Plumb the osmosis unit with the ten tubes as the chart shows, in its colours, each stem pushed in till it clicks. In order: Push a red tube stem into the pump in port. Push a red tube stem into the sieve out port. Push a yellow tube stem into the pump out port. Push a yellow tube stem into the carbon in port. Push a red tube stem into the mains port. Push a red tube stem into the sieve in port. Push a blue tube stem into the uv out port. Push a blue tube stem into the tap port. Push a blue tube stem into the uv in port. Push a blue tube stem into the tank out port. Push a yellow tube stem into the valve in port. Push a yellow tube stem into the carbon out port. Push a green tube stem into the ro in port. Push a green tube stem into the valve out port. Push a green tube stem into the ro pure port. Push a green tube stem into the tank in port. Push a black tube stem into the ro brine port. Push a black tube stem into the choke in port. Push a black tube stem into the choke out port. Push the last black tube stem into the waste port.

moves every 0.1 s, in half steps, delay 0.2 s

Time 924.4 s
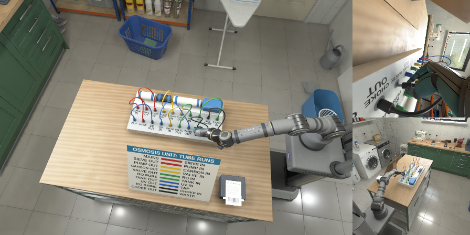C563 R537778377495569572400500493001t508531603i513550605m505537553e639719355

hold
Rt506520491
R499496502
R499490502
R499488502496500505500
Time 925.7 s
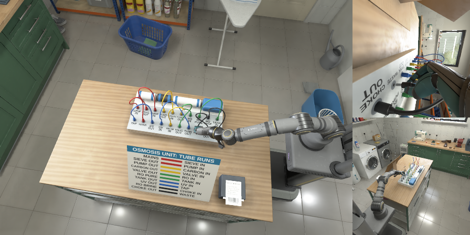C563 R537776377487573567401488494001t510530603i513550605m505537553e642714354

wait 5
R501500502
R503504503
hold
R502506501
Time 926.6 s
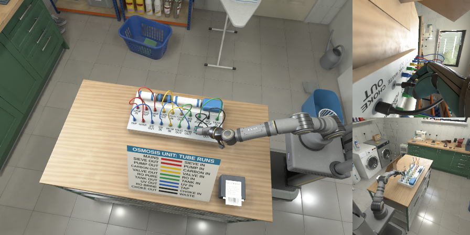C563 R537776377487573567401488494001t510530603i513550605m505537553e642714354

R502504501
R502506501
R501504502
R499504502
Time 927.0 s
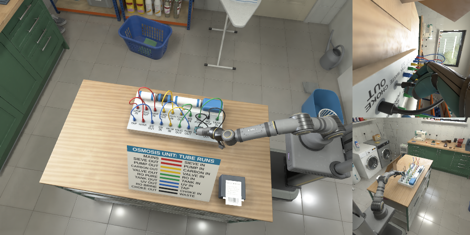C563 R537777377487573567401488494001t511530603i513550605m505537553e642714354

hold
hold
hold
hold
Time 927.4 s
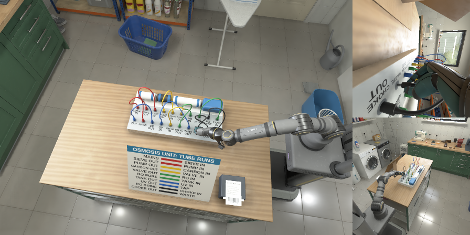C563 R537778377487573567401488494001t510530603i513550605m505537553e642715354

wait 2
R502500507490498499500
R505502512480496498500t504525488i505475487
R505504512t504526488i505474487
R504506507490498499500i505474486
R501510502
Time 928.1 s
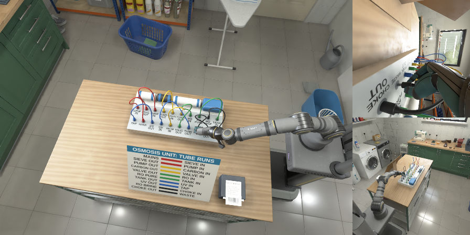C563 R537778378487577562401488493000t510531603i513550605m505537553e642712356

R501512504
R501516502
R501518502
R504518501
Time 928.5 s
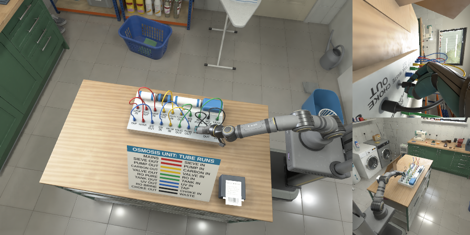C563 R537779378486579560401488493000t510531603i514550605m505537553e642713357

R506520502
R505524504
R505524504
R505526505
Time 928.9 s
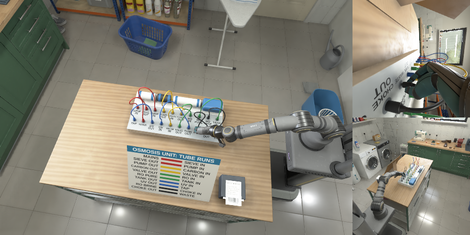C563 R538781378486579560401487493000t509532603i513551605m505537553e642713356

R503528505
Rt508523489i505472486
R501518504
hold
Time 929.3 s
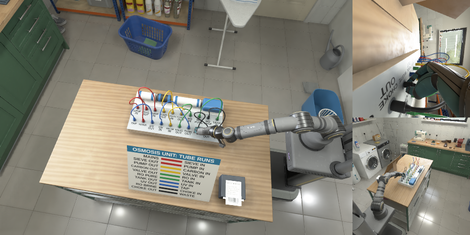C563 R538782378485578560401487493000t507533602i513551605m505537553e642714355

hold
R501512504
R499506502t509523489
R499504502
hold
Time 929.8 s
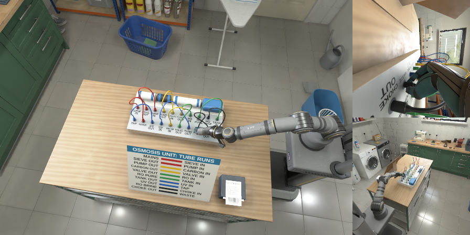C563 R538782378486579560401487493000t508533603i513551605m505537553e642714355

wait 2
Rt505512495i502485494
R499506502t499500500i500499500
Rt500499500i500501500
R501504502t500499500i500502500
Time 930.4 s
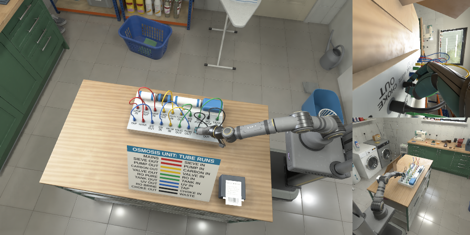C563 R538782378486579560401488493001t508531603i513552605m505537553e642714356

R502494494t501499500i500502500
R504482487t501498500i500502500
R507468475t503489501i500508500m500500502
R510456465t504488501i500506500m500500505
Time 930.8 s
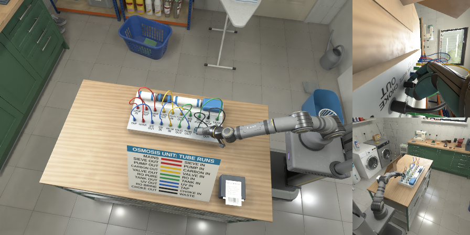C563 R538782377487579560401488493004t508529603i513555605m505537553e642713355

R517446449501500498500t504492501
R524438432503500497500m500500505
R534440418505500491500m500500504
R540444411507498490500m500499504
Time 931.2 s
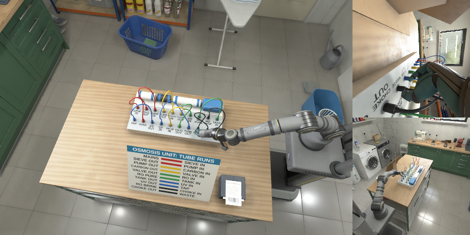C563 R541773369487579560401489493017t512519604i513560605m505537558e645708353

R542450410508498488500i499500500
R544454411510498488500
R539460422508498488500
R533468436507498490500
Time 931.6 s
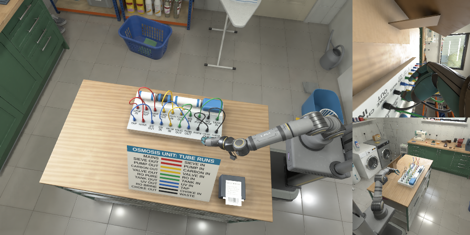C563 R548764353491576564400496491017t512519604i513561605m505536562e650704348

R519480464
R509492484
hold
hold
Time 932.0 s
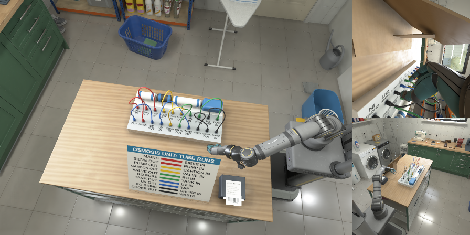C563 R552759344494575566401501490017t512519604i512561605m505536562e652703346

hold
hold
hold
hold
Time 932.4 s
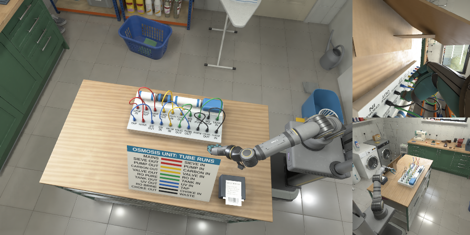C563 R552760344494575566400501490017t512519604i512561605m505536562e652703346

hold
hold
hold
hold
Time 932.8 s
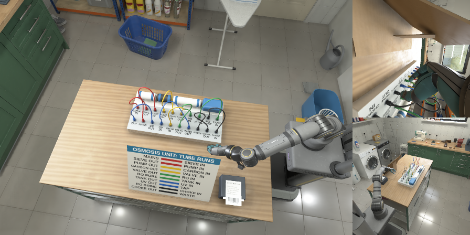C563 R552760344494575566400501490017t512519604i512561605m505536562e652703346

done
